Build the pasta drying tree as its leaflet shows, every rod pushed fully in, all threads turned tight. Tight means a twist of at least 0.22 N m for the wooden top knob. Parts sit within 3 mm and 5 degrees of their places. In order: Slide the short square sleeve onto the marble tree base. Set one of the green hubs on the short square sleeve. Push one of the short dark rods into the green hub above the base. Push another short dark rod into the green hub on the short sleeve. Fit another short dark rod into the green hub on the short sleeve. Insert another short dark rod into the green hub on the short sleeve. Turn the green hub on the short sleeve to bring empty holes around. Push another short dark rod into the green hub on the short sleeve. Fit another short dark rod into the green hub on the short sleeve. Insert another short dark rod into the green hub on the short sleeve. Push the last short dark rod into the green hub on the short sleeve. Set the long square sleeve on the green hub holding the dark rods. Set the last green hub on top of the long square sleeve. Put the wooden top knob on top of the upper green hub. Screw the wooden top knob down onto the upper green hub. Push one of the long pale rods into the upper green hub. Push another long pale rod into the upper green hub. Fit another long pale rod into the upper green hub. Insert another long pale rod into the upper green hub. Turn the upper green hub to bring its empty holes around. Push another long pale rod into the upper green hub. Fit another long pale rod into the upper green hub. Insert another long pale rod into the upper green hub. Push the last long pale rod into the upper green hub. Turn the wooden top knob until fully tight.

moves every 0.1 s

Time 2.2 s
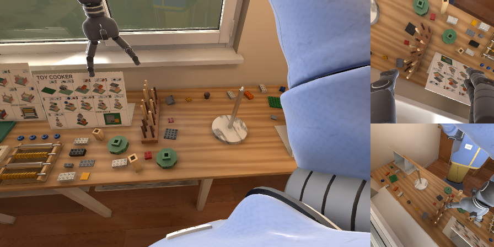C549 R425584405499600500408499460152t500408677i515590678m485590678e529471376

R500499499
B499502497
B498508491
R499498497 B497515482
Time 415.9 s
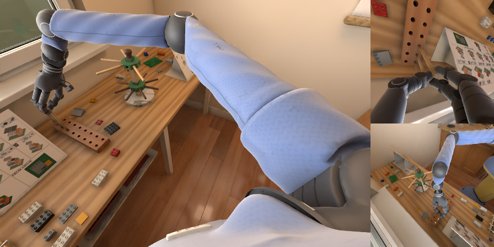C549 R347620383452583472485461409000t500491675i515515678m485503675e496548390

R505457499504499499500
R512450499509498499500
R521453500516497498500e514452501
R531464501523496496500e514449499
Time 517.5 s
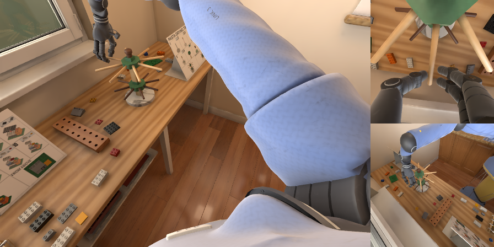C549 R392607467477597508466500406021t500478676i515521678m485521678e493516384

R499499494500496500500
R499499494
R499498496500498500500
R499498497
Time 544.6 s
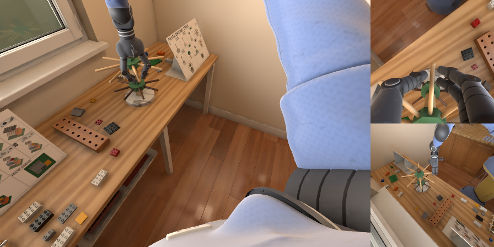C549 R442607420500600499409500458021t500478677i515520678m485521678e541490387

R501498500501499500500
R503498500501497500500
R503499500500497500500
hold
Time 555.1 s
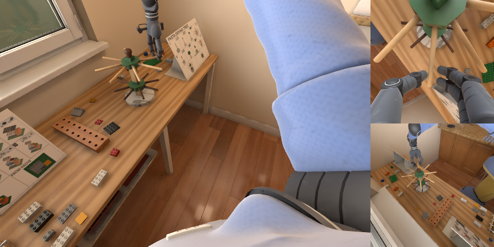C549 R459607471500600500454500589021t500478677i515521678m485521678e533497389

hold
R499499499
hold
R501498496500502500500
R502498494500503500500
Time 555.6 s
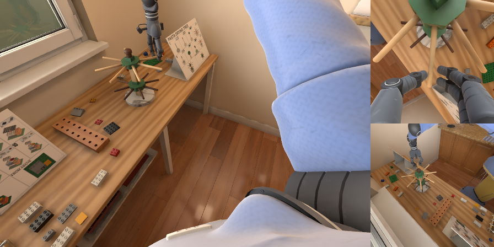C549 R459608470500600500454500589021t500478677i515521678m485521678e533497389

R502498495501503500500
hold
hold
hold
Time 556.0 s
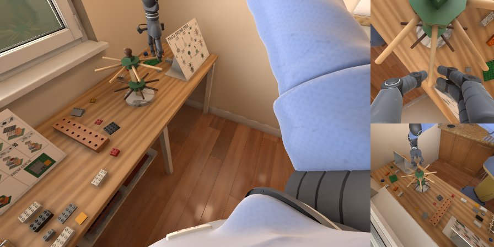C549 R460607470500600501457499590021t500478677i515521678m485521678e534497389

hold
hold
hold
R498498501500497500500
R497498503500496500500
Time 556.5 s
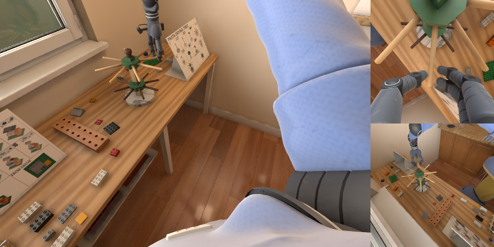C549 R460607470500600500455500589021t500478677i515521678m485521678e534497389

R497499503500497500500
R498499501500498500500
R499498500500498500500
hold
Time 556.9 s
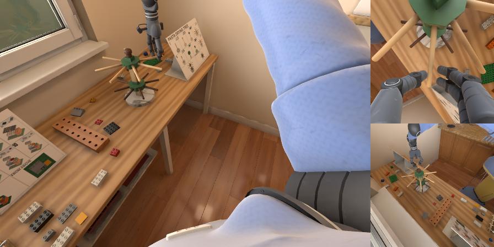C549 R459608471500600500452500588021t500477677i515521678m485521678e532497389

R499498499
hold
R500498496500502499500
R502498494500504499500e499500499
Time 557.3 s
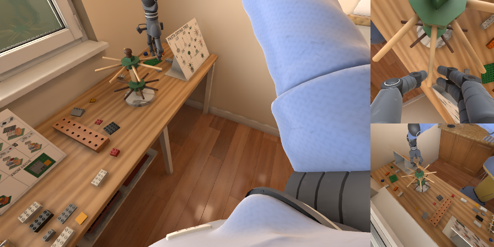C549 R459607471500600500453500588021t500477677i515521678m485521678e531497389

hold
hold
R500499498500500500500
hold
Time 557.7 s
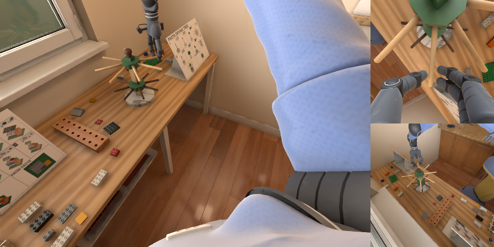C549 R460607470500600500455500589021t500477677i515521678m485521678e532496389

hold
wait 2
R500490498
R499480499
R497468499501499500500
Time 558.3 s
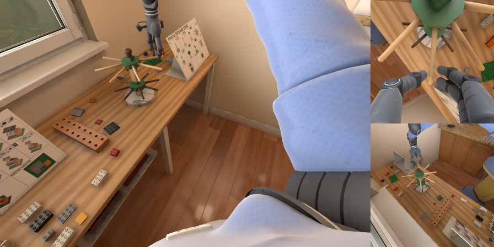C549 R460604470500600500455500589021t500477677i515521678m485521678e532494388

R494464500501495500500
R484476503502485501500
R473493508503476501500
R468501510504472500500
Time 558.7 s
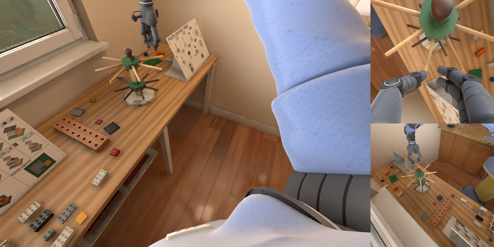C549 R453594473498600503437497578021t500477677i515521678m485521678e525490386

R466501510505471500500e471512499
R468501509506471500500e475518502
R469501509506472500500e475520502
R468500509506472500500e472518500
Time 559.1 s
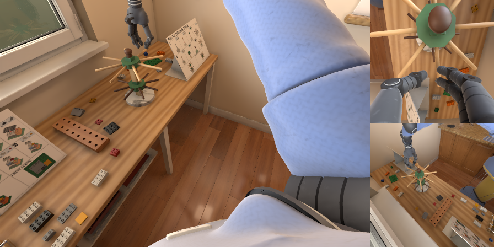C549 R439595478496600509410493543021t500477677i515521678m485521678e514495385

R467500509506471499500e470520499
R467501509507471498500e469522499
R467501509507472498500e468523498
R469501509507473498500e468523497
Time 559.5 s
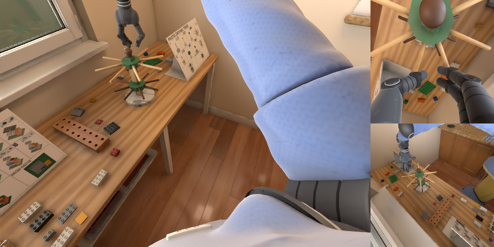C549 R424596483493599515400493500021t500477677i515521678m485521678e502502384

R471501508507474497500e468522495
R475500506506478497500e470521494
R480500505505482498500e474520495
R486503503504487499500e482519498
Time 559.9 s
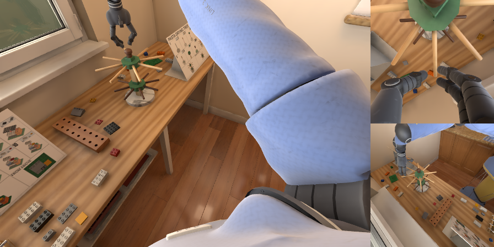C549 R414597487491597520406498466021t500477677i515521678m485521678e492508381

R491506501503492499500e486514498
R497506500e490511499
R499504498e493510500
Re495511501
